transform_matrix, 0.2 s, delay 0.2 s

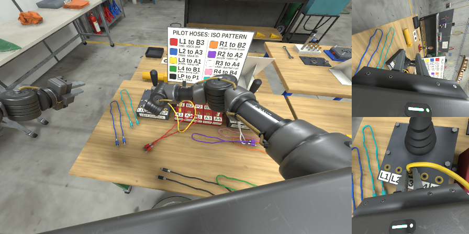R 682 22 73, 66 7 -74, 11 -99 1, 13. L 635 301 304, 83 -35 -44, 20 -56 81, 27. Base. Head -10 53. Camera 123 -13 690, 59 -11 -80, -18 -98 0
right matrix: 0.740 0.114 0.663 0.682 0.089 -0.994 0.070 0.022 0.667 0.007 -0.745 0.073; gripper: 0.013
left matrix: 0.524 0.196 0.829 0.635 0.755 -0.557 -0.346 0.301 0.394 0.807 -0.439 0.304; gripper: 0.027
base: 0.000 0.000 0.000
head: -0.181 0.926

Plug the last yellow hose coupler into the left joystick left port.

right matrix: 0.745 0.114 0.657 0.682 0.089 -0.994 0.071 0.022 0.661 0.005 -0.750 0.071; gripper: 0.023
left matrix: 0.523 0.196 0.829 0.635 0.756 -0.557 -0.345 0.301 0.394 0.807 -0.439 0.305
